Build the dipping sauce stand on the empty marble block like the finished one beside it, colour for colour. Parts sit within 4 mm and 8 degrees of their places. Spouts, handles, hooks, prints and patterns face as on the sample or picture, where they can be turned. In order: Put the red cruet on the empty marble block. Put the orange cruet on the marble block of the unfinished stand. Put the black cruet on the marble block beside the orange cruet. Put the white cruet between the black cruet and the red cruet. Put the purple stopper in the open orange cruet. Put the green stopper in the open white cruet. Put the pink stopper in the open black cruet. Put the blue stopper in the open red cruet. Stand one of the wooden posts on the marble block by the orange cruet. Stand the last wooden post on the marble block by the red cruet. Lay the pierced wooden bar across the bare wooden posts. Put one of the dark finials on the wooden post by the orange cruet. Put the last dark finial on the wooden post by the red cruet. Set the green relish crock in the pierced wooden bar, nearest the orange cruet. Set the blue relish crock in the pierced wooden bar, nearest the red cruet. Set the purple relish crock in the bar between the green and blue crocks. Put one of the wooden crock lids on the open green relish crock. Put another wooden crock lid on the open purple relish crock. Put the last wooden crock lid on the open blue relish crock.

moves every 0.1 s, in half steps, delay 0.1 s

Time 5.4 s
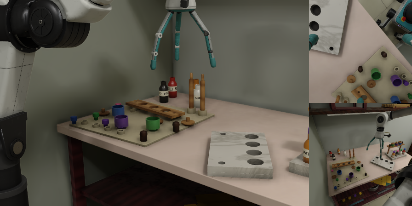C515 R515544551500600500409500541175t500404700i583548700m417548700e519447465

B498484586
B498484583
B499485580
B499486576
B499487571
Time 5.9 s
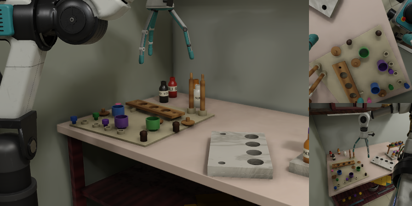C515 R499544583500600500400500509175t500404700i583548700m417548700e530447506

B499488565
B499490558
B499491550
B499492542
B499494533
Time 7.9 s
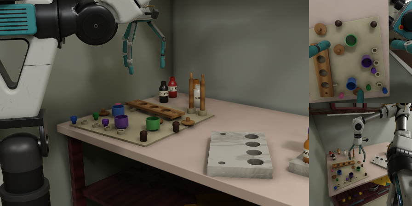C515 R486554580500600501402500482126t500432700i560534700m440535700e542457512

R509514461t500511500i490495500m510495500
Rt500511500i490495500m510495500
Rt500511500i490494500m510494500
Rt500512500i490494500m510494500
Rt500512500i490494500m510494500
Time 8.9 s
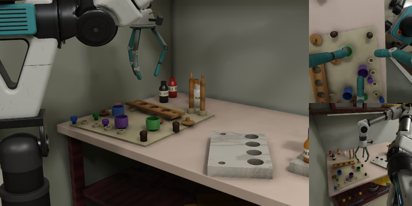C515 R488557574500600500402500482063t500463699i533519699m467519699e542458508

hold
R496496497
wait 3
R500498502502500500500
R503498508502502502500e511518493
R508500515503504505500e517530492
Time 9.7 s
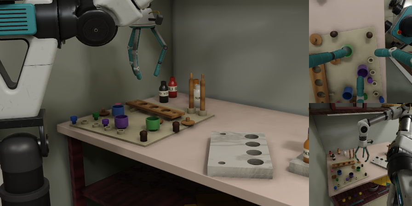C515 R488556574500600500402500482063t500462700i533519700m467519700e542458508

R513502524505506509500e523544491
R518506531505506511500e532556490
R523508539506506515500e534568490
R526512546506506517500e537578495
R527518554506506517500e538588501
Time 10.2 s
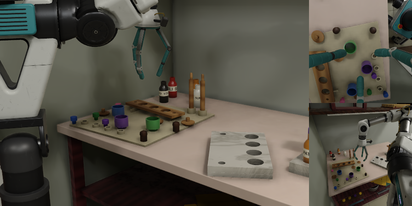C515 R491557580493600503401493485063t500462700i533519700m467519700e548469507

R528524558506506519500e537600509
R524532564504504519500e533602523
R521538569503502521500e528606532
R512546574502500518500e522606547
R505550579502496516500e517610557
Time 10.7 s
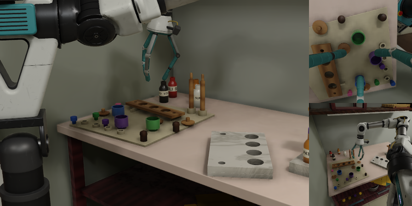C515 R496562591481598506402482488063t500462700i533519700m467519700e554484510

R495554582500492514500e509602570
R486554587498490512500e501592585
R478552590499486508500e489578599
R471548593497484504500e480568606
R465542592498480500500
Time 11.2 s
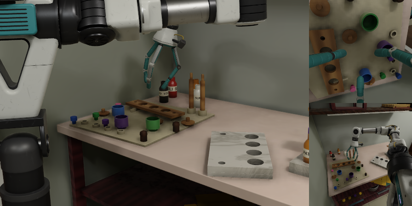C515 R494574609470595503406471483063t500462700i533519700m467519700e554507529

R463534592499480494500e464544614
R463524592499478490500e458516613
R466512590502478486500e455492607
R472500587502478482500e449480606
R479490584503480478500e449470596
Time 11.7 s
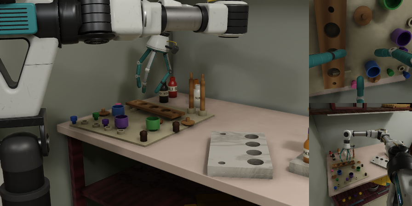C515 R488580627474596498408474470063t500462700i533519700m467519700e546511551

R485482579503482476500e448464588
R490474571503484476500e449460576
R495468564505488476500e453458566
R500464557505490478500e458458555
R503464549505492480500
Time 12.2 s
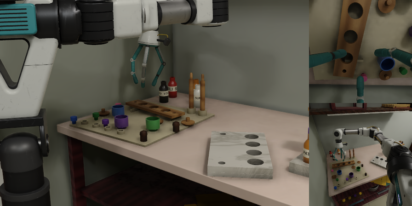C515 R487577642488599497410488459063t500462700i533519700m467518700e536504566

R505466541504492482500
R504470531504494486500e472470527
R503476521503496490500e481476518
R503482510e488482511
hold
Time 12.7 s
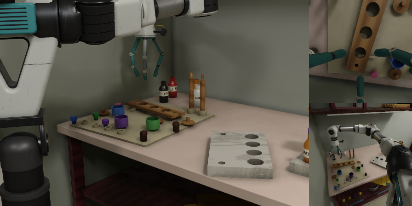C515 R488572650498600499411498455063t500462700i533519700m467519700e531498571

R500494500500500498500
hold
hold
hold
hold
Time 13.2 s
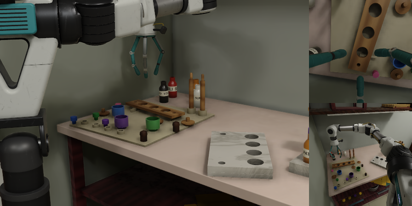C515 R488571651499600499411499454063t500462700i533519700m467519700e530497572

hold
R497498495
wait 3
R507496511504498499500
R514496530508498499500
R528496558516494498500
R539496582523494497500
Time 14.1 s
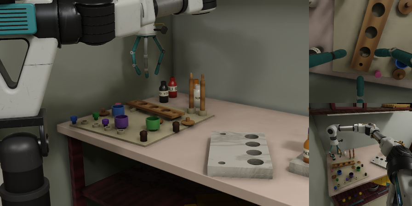C515 R490571653500600501411500454063t500462700i533519700m467519700e530497572

R551496602527490496500
R557496615529490494500
R560498621531490492500
R560498623531490492500
R560498623531490492500
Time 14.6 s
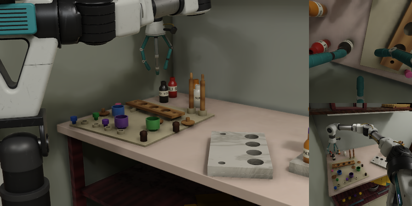C515 R501571678502598520415512449063t500462700i533519700m467518700e525499577

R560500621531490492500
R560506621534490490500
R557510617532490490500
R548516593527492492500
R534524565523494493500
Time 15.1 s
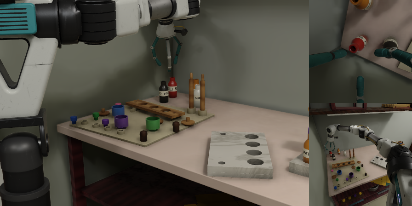C515 R513573703505592539419527447063t500462700i533519700m467518700e517503584

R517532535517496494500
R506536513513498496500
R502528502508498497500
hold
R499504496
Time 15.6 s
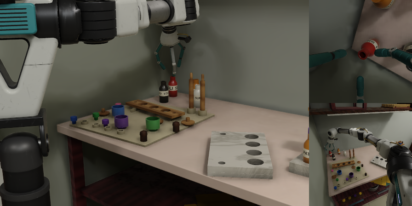C515 R516579708506588547421533448063t500462700i533519700m467518700e517507584

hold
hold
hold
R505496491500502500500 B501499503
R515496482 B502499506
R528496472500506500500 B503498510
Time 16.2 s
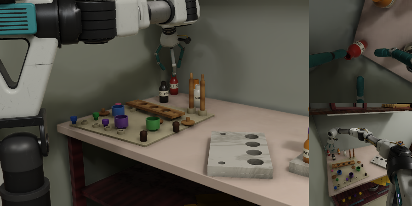C515 R515579709506588547422533448063t500462700i533519700m467518700e517507585

R542498461500506500500 B504497514
R551496450500508500500e546494462 B505495518
R562498444500510500500e553494455 B506495520
R569496439500512500500e555492453 B507495521
R571496435500512500500 B507495522
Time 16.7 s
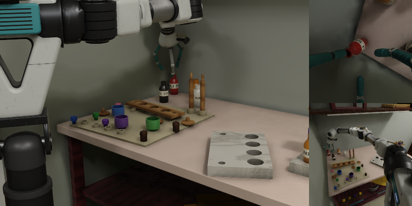C515 R514579710506588547422533447063t500462700i533519700m467518700e523506587

R569494435500512500500 B507495522
R567496434500510500500 B506495521
R563496440500510500500 B506495519
R555496449500508500500 B505496517
R546496458500508500500 B504497513
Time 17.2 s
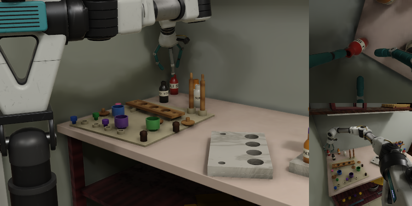C515 R514579710506588547422533447063t500462700i533519700m467518700e530505588

R533496468 B502498509
R517494478
hold
hold
hold
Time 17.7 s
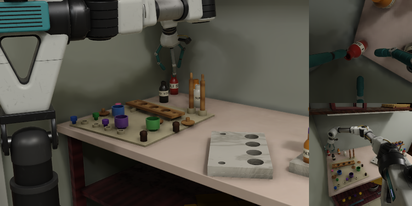C515 R515579708506588547421533448063t500462700i533519700m467518700e532505587

hold
R500498500501494496500
R501500506499488494500
R502502514498478488500
R501504520498470484500
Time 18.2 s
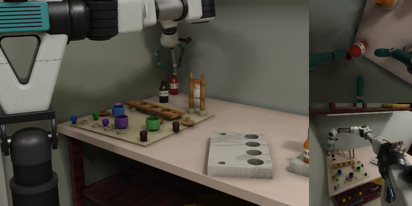C515 R516579709506588547424535445063t500462700i533519700m467518700e531505587

R503508525499464480500
R502508527499462480500
R504508527497460479500
R504508527497460479500
R502508527497460479500
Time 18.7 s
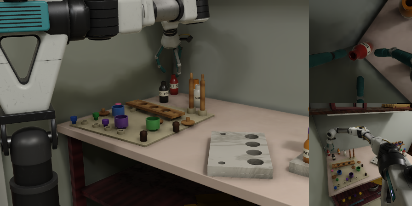C515 R517581715506588547447542427063t500462700i533519700m467518700e526507592

R504506527497460477500
R502506527497460477500
R503508525499462480500
R502516518498470484500
R502526512500480488500
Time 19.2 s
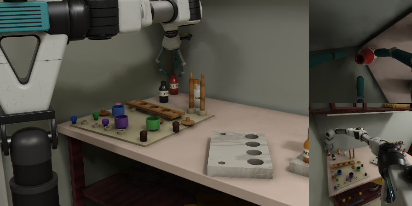C515 R518584721506588547474546415063t500462700i533519700m467518700e520509597

R501550504
R500568500
R498570498
R497558495
R497536495
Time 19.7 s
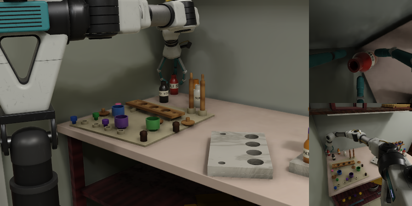C515 R518594722506588546479547414063t500462700i533519700m467518700e518513599

hold
hold
Rt500503500i497499500m503499500
Rt500505500i495498500m505498500
Rt500505500i495498500m505498500
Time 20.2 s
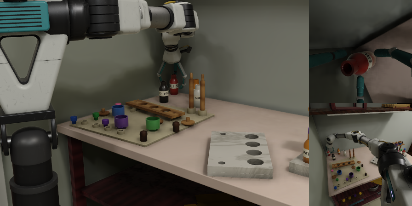C515 R518598722506588547479547414058t500465700i531518700m469518700e517515599

Rt500505500i495497500m505497500
Rt500505500i495497500m505497500
Rt500505500i495497500m505497500
Rt500505500i495497500m505497500
Rt500506500i495497500m505497500
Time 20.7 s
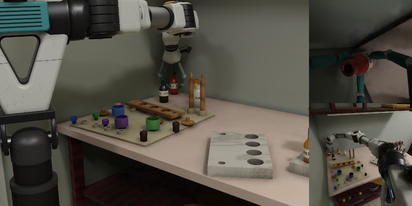C515 R518598722506588547479547414043t500472700i524514700m476514700e517515599

Rt500501500i499499500m501500500
Rt500505498i494496498m507496498
Rt500510497i488493496m513492496
R499496496t500514496i483491494m517490494
hold
Rt500512497
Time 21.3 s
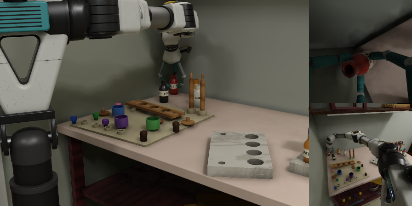C515 R518598722506588547479547414038t500475699i522512699m478513699e517515600

hold
hold
R499474496
R497448495500502502500
R497412495497508504500
R499386492497512504500
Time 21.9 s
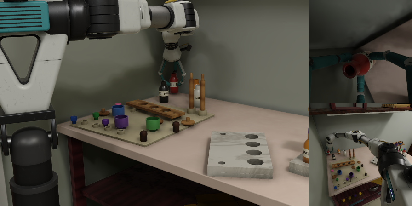C515 R518593722506589546478546414038t500475699i522513699m478513699e517513599

R505380478495516503500
R515388462493520505500
R529408431493526507500
R543426405491532509500e564464444
R554446382491536509500e576476428
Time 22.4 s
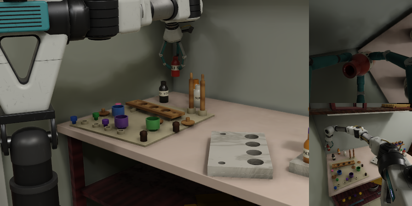C515 R522573714509590542464542417038t500475699i522513699m478513699e525504594

R558462371489540509500e576486419
R561476365489540509500e572498415
R561484363489542507500
R563490363489542507500
R561492363491542507500t500511497i483492495m517490494
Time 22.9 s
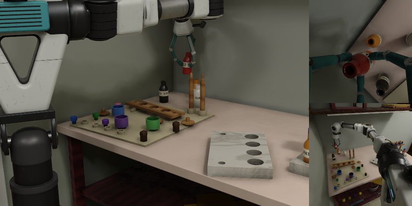C515 R533569691514593534443535426038t500475699i522513699m478513699e537502580

R561496361491542505500
R559496361491542505500
R558498358492544503500
R553498360492544503500
R550498357492544501500e531532407
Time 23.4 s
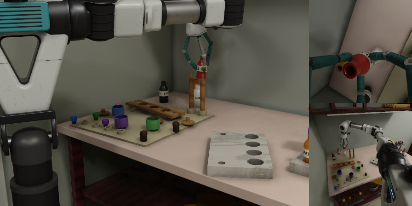C515 R547569661519595523421529446038t500475699i521513699m478513699e551508557

R548498357492542501500e529534405
R544498357492542501500e523540406
R540500354492544499500
R536498354494544499500
R532500353494544497500
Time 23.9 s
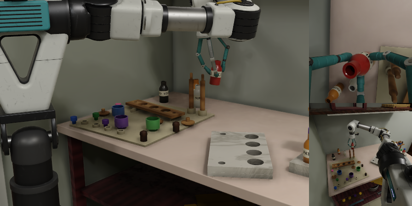C515 R556569636524596514409527468038t500475699i521513699m478513699e555514541

R530500353495544495500e508514396
R528500352495544495500t500510498m517491494e507486390
R524498352497544495500e504460383
R522498350497542494500e496434378
R518496349497542494500e489422375
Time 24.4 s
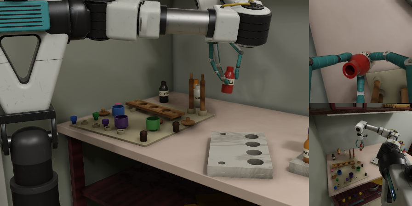C515 R563570604530596503405530498038t500475699i521513699m478513699e557513514

R516498351497542492500e482434379
R514500351497542492500e475458386
R514502353497542490500i483492495m518491494e469460387
R514510351497542490500e462458390
R516516355499542490500e456462391
